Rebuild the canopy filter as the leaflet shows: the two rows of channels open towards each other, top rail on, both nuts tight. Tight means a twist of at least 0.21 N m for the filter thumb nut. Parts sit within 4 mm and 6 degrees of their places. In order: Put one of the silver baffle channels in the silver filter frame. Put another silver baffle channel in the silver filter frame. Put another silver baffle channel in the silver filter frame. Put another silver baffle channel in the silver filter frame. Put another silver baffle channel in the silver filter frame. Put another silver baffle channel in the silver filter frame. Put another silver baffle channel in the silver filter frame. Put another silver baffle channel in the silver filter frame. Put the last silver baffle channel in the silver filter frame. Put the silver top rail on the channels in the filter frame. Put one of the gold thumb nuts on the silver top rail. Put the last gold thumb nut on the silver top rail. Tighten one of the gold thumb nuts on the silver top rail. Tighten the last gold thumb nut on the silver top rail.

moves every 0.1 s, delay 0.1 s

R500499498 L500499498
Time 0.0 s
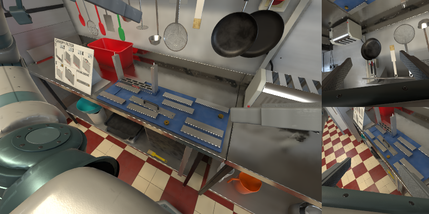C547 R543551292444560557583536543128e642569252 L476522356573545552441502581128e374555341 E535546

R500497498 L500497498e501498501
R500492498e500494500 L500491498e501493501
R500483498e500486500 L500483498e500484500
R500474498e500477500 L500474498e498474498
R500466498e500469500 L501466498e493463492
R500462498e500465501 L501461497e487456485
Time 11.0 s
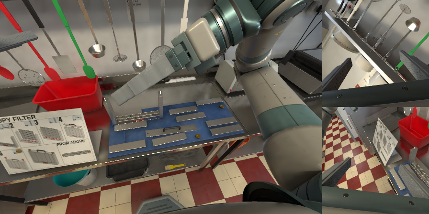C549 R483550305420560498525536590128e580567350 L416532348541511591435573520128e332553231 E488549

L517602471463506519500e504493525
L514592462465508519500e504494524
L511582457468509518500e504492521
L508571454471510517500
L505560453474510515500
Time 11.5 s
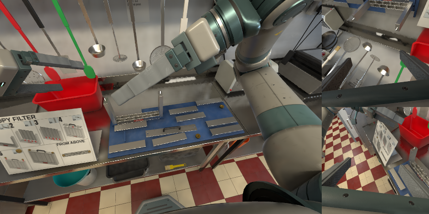C549 R483550305420560498525536590128e580567350 L422572339537561570418558493128e334551239 E488549

L503550454476510514500e504494517
L501541458479509512500e504493515
L500532463482508510500
L499524469486507508500
L500517475489506506500
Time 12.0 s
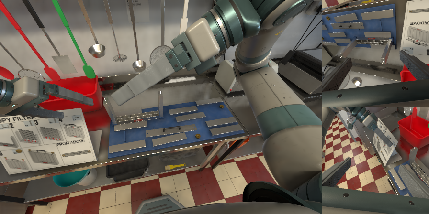C549 R483550305420560498525536590128e580567350 L423592322531585543409539489128e335549244 E488549

L500510483493504505500
L500505490
hold
hold
hold
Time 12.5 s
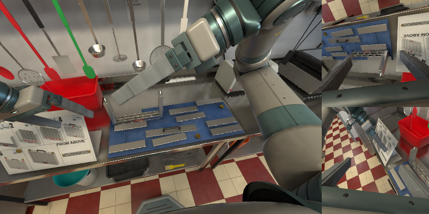C549 R483550305420560498525536590128e580567350 L423597315527590533406532490128e335548246 E488549

hold
L502499499
R500501500 L501501500
R498507504501499499500 L500507503
R495516511502498498460 L498516508500500500460
R490530521503496495460 L495528515500500500460
R486543530504494493460 L494535519500500500460
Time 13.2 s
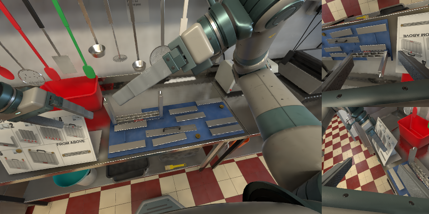C549 R482553307421561497524535591107e579569350 L422600317527591532406532490104e335549247 E488549

R483552538504493492460 L495531517500500500460
R481557541505492491468 L497522512500500500460
R481559542505492491500 L499511505500500500470
R481560542506491491500
R481561543506492491500
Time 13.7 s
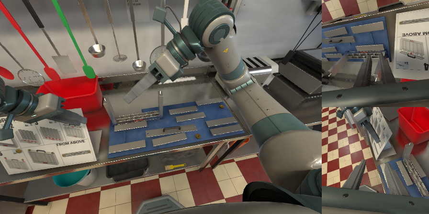C549 R474574322429570493518528594051e578585346 L420610322528591532406532490020e335554248 E488549

R480561544506492491500 L501499499
R480561544506492491500
R480560545507492491500
R481560545507492491500
R481559544507492491500
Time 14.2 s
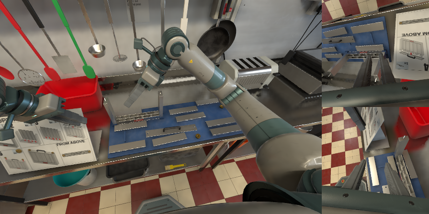C549 R466598339439579490509519598051e574596343 L420610322528591532406532490020e335554248 E488549

R481559544506492491500
R480559544506492491500
R480559545507492491500
R480559546507492491500
R481559546507492491500
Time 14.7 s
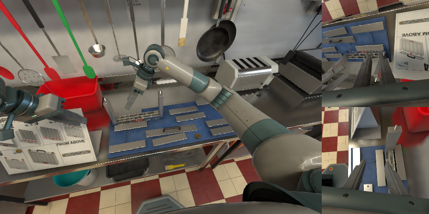C549 R458622357451587490499511599051e566600343 L420610322528591532406532490020e335554248 E488549

R481558546507492491500
R481558546507492491500e457500499
R480557545507492491500
R481556544507493492500
R482551541506493492500
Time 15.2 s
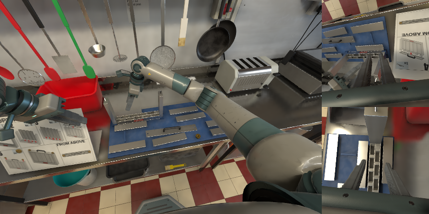C549 R449646375463593491488505599051e551600343 L420610322528591532406532490020e336554248 E488549

R487540533505495494500
R491527524505496496500
R496514514
hold
hold
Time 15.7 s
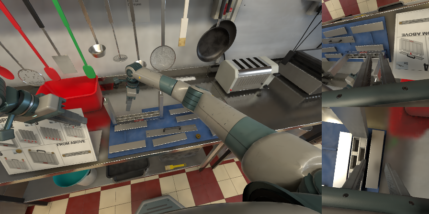C549 R445659386471595494482501598051e536598342 L420611322528591532406532490020e336554248 E488549

hold
hold
hold
hold
R501498499
R501497498 L503498498
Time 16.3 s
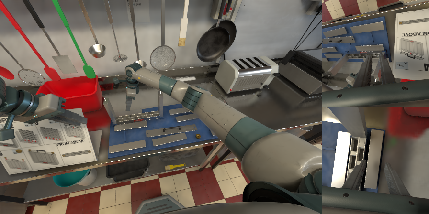C549 R445660386470595495482500598051e536598342 L420610322528591532406532490020e336554248 E488549

hold
hold
hold
R499500499502500501500
R497501499504500504505
R491504499508499508500
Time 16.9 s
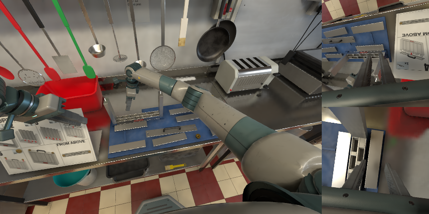C549 R445659386470595495482499598051e536598342 L421610322528591532406532490020e336554248 E488549

R487506499512498512497
R483508498515497515500
R482509497517497516500
R483511497515497514500
R487513497512498511500
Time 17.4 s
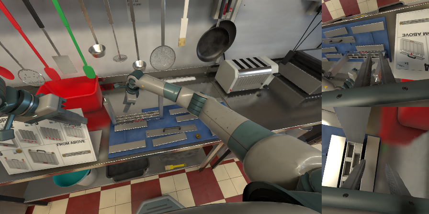C549 R439662386457590509481481596053e543606339 L421610322528591532406532490020e336554248 E488549

R492516497507499507500
R497518498
R499516498
R501513499
R501508501
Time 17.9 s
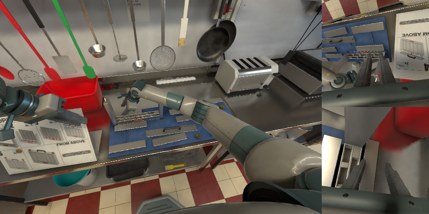C549 R435669385448584517481470593053e547613335 L421610322528591532406532490020e336554248 E488549

R501503504
R500501506
R500501508
R500498508500500499500
R501496506498500497500
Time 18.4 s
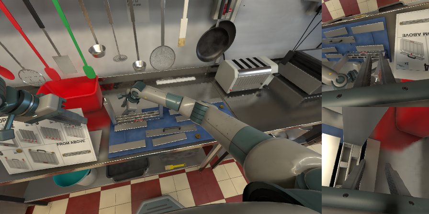C549 R435670387448584516481470594053e545613336 L421610322528591532406532490020e336554249 E488549

R503497502493501493500
R506500497488502488500
R507503493484502485500
R509505492483502483500
R508508492485502485500
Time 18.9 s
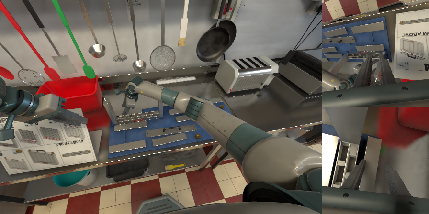C549 R436670387457590508480482596053e538607337 L421610322528591532406532490020e336554248 E488549

R506510493489501489500
R505512495493501493500
R504511497
hold
R502504499
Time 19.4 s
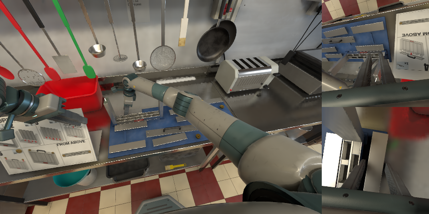C549 R438675385471595494480500598053e526601337 L421610322528591532406532490020e336554248 E488549

hold
hold
hold
R501498499501500500460
R501498499500500500460
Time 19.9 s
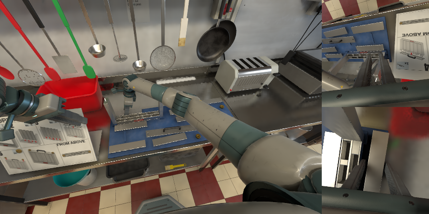C549 R438676385471596494481500598053e525601337 L421610322528591532406532490020e336554248 E488549

R502498498500500500460
R502498499500500500490
R501498499500500500490
R501499499500500500490
hold
hold
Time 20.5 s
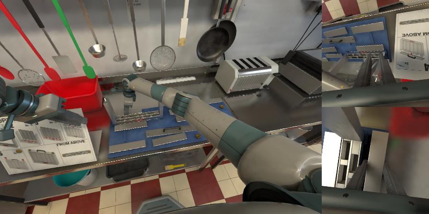C549 R438676385471596494481500598042e524601337 L421610322528591532406532490020e336554248 E488549

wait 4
R502498498
hold
hold
hold
R502493499 L509498500500498499500
R502485499 L518497502499496498500e505497517
R504473499e506494504 L535495506498493495500e510496533
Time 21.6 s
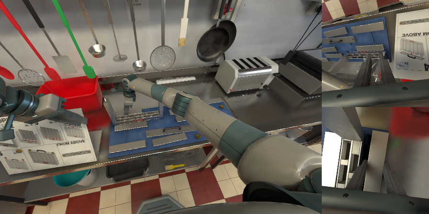C549 R438676385471596494481501598042e525601337 L421610322528591532406532490020e336554248 E488549

R509464500 L551493510497489492500
R520464501 L565491512496487489500
R532469501 L572490514496485488500
R543478496499499502500 L575489514496484487500
R546486486499498503500 L576490514496484487500
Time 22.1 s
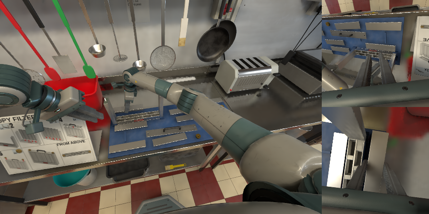C549 R443665386471596494481500598042e532599340 L440608326533589533412541475020e343553266 E488549

R537489466498497505500 L576489514496484487500
R525488447496496506500 L576489514496484487500e546503563
R514486433495495508500 L572490513496484487500e548504558
R510484427494495509500 L566491512496485488500
R514481431494494510500 L551493509497488491500
